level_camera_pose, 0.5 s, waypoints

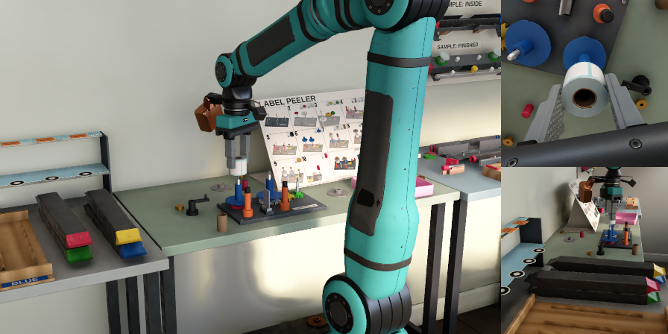R -34 440 1538, 0 100 0, -60 0 -80, 43. Camera 568, 0 28 96, 100 1 0
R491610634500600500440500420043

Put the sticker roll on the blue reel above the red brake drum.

R491618635500600500441500420037
